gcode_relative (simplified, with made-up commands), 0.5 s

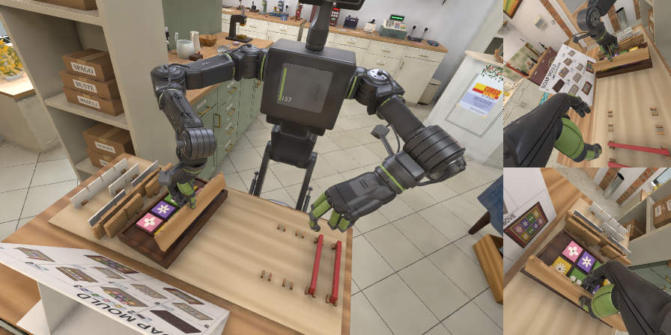R 534 -205 120, 2 32 -95, -16 -93 -32, 7, tips 15 36 124, 23 58 125, 6 58 125, -10 43 56, -22 42 51. L 557 156 250, 0 0 -100, -47 88 0, 60, tips 15 -9 125, 24 -84 125, 6 -84 126, -10 -40 66, -21 -39 59. Base. Camera 926 52 647, -75 -18 -64, -31 95 10

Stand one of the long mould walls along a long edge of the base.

T1 G91 G1 X-0.1 Y-1.8 Z-16.6 A-0.3 B0.4 C1.0 S0.0
T1 M100 (thumb) 0.5 0.8 -1.0
T2 G91 G1 X0.0 Y0.0 Z0.0 A0.0 B0.0 C0.0 S60.8
